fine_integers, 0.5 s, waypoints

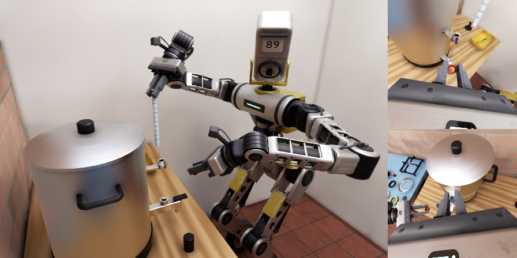R 570 4 465, 70 25 -66, 34 -94 0, 13. L 532 178 266, 39 -74 -55, -88 -47 0, 22. Base. Camera 933 767 702, -51 -76 -40, -83 56 0
57018,427,46477,-27025,-4823,-12143,1252,53185,17849,26637,20538,-12415,11147,2181,0,0,0

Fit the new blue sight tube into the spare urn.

59204,7377,46094,-25803,-7058,-11767,868,53186,17862,26636,20528,-12412,11148,1693,9,1,1
